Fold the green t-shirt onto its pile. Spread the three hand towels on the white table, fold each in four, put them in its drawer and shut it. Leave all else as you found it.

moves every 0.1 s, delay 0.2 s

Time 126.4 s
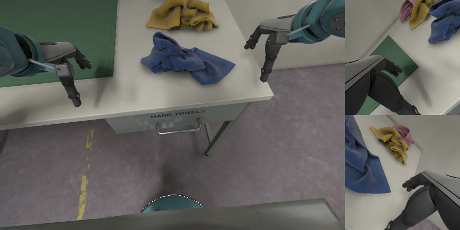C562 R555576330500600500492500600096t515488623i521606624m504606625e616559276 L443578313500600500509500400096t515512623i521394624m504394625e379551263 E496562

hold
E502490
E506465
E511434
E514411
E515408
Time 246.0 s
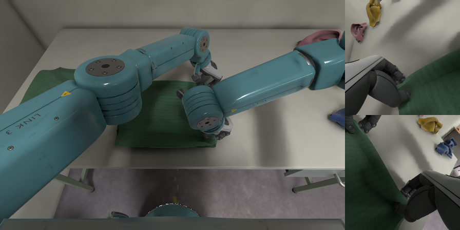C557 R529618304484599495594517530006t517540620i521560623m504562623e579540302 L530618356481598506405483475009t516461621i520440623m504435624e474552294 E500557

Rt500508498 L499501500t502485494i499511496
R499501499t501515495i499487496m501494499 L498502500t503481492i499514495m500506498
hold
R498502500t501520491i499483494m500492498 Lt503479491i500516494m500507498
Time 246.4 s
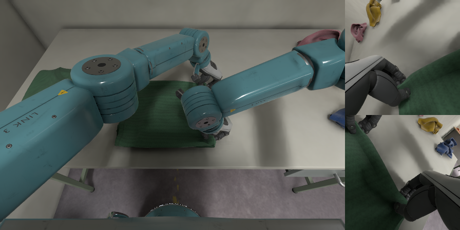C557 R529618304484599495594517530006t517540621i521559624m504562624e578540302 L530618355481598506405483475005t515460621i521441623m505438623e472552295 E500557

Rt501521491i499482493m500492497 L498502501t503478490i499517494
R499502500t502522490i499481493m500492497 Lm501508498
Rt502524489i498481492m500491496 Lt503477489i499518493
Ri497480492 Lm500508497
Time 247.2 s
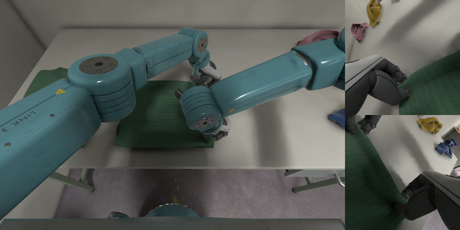C557 R528618304484599495594517530003t516540622i517558625m503558624e578540302 L529618355481598506405483475004t516459622i522442624m505440624e471552295 E500557

R500502499t503525488
hold
Li497518492
Lt503475488
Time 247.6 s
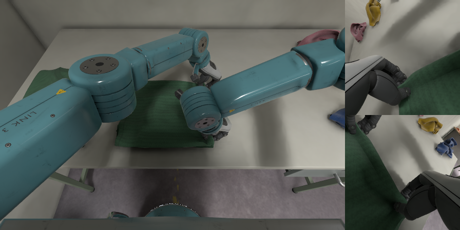C557 R528618303484599495594517530003t517540622i519558625m504558624e578540302 L529618356481598506405483475004t516459622i523442624m505440624e471552295 E500557

hold
hold
Li499519492
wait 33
R499497500 L499498501500500499500
R498492500500499499500 L498493500
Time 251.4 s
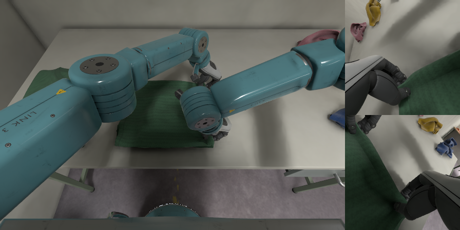C557 R528618303484599495594517530003t517540622i519558625m504558624e578540302 L529618355481598506405483475004t516459622i522442625m505440624e471552295 E500557

R497488500500499498500 L496488500501500498500
R497486500501499498500 L497485500501500498500m500510496
R497483500501499498500e493482502 L497483500500500498500
R497482500500499498500e490475502 L497482500500500498500
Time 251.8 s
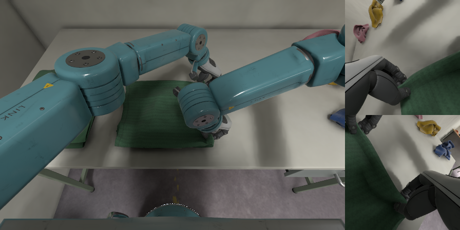C557 R528614303485599495594515531003t517540622i519558625m504558624e577539302 L528614355483598507405485474004t516459622i522442625m505440624e466551298 E500557

R497481500500499498500e491477500 L496481501500500498500
R496480500501499498500e494484500 L496480501500500498500
R496479500501499498500e492480499 L496479500501500498500
R495480500500499498500e489474498 L495480500501500498500
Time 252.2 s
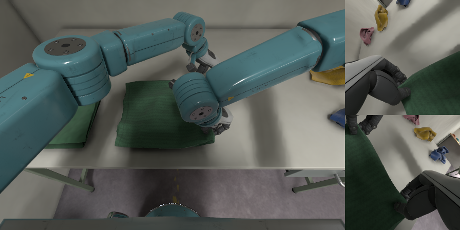C557 R527607303488599496594512533003t517540622i519558625m504558624e574530303 L527607356485599507404487474004t516459622i522442625m504440624e459547300 E500557

R493478500500498498500 L493478501500499497500
R492477499501497497500 L491477500500499497500
R489475500501497497500 L489476500500499498500
R486474501501498498500 L487474500501499498500
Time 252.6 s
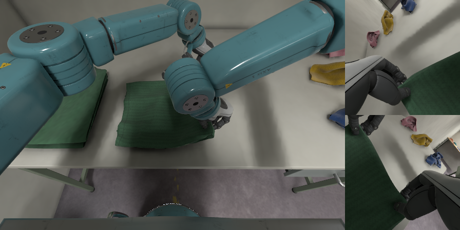C557 R525599303491600497593510535003t517540622i519558625m504558624e570521302 L525599356488599508404491474003t516459622i522442625m504440624e453543302 E500557

R485473501501498498500e485480496 L485473500501499497500
R485473500501497498500e482472492 L484472501
R483472500501497497500e480473491 L483473501500499498500
R483472500501497497500t502525488e479473489 L483471500500499497500
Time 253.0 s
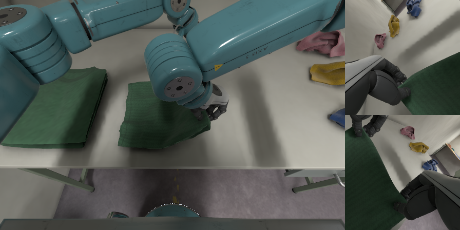C557 R519586303495600498592505539003t517540622i519558625m504558624e564514301 L519586356492599509404495472003t516459622i522442625m504440625e444538304 E500557

R483474500501497498500e481473487 L483475500500499497500
R483474501501498498500e483477488 L483474501501499498500
R484476500501497498500e483481488 L484476500501499498500
R484476500501496498500i500478490 L484476501501499497500
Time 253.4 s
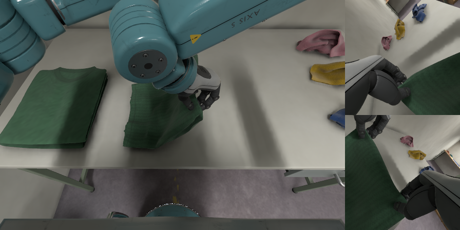C557 R511575304499600500590501543003t517541622i519559625m504558624e556502296 L512575356496599510404499471003t516459622i522442625m504440625e435533304 E500557

R483476500501496497500e486493494 L483477501500499497500
R482476500502496497500 L482475501500499497500
R482477500502496498500t500527487i492481491m501490496 L482476500501499497500
R482477500502496498500i491482492 L482477500501498497500
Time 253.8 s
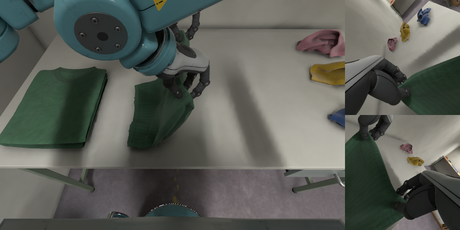C557 R504564304503600501588497547003t520539623i529556625m504558624e550496292 L505565356499599511405503469003t516459622i522442625m504440625e427529303 E500557

R483479500502496497500 L483479500501498498500
R485481500502496497500i493480491 L484481500501499498500
R488485500501496498500i490482492 L487485500501499497500
R490488499501496498500t500529486 L491488501501498497500
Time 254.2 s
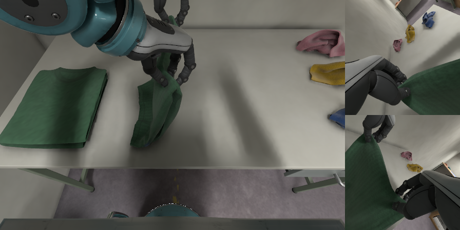C557 R498556304506600504585493552003t520539623i530555625m505558625e543493289 L499556356503599512406507467003t516459622i522442625m504440625e420526301 E500557

R494494499i492481491 L496493500
Ri495478490m500490496 L498498500
Rt502528487
hold
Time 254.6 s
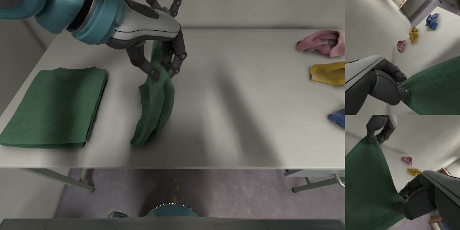C557 R494551304508599506583490555002t516540623i518558626m505557624e539492287 L495551356506599514407510466003t516459622i522442625m504440625e416525300 E500557

hold
R500497500t501529486m500490495 L500498500
R500492500i496478490e501497500 L501492499e503501500
R500485499501500500500e501491500 L501484499e507500499
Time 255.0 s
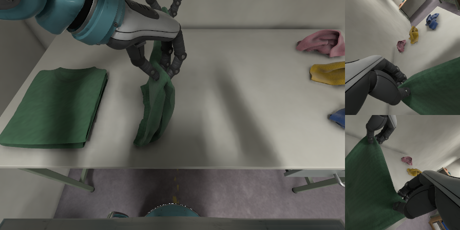C557 R494551304508599506583490556002t518539624i524557626m504557625e539492287 L495551356506599514407510466003t515459622i522442625m504440625e416525299 E500557

R500479498i497477489e501483497 L500477499e509495498
R500473498e501479494 L500472499e511491497
R500474499e501480494 L500475500e510489497
R500479501e501482496 L500480501e508488497
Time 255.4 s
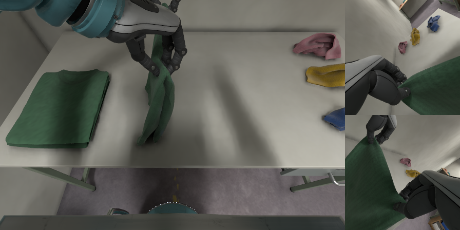C557 R494550306508599507583489555002t517540623i520557626m504557625e539494288 L495549358506599514407510466003t515459622i522442625m504440625e419530302 E500557

R500482501e500483496 L500481501e507487496
R500482500e500483496 L500481500501500500500e507487496
R500481499e500482496 L500481500e507486496
R500479500e500481496 L500480500e508485496
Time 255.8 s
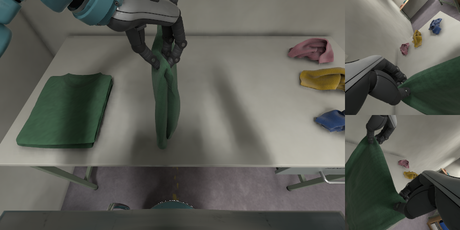C557 R494549309508599506583489555002t517540623i520557626m504557625e540494289 L495548361506599514407510466003t515459622i522442625m504440625e423533303 E500557

R500478500e500480496 L500479500e509484496
R500478500e500480496 L500479501e509483496
R500479501e500480496 L500480501e509483496
R500482501e500481497 L500482501e509485496
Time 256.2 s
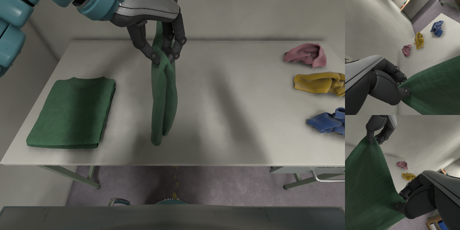C557 R494549312508599506583489555002t517540623i520557626m504557625e540494290 L495549364506599514407511466003t515459622i522442625m504440625e426535305 E500557

R500487501e500483498 L500486501499500500500e509488496
R500493500 Le508496498
R500498500
L500501501
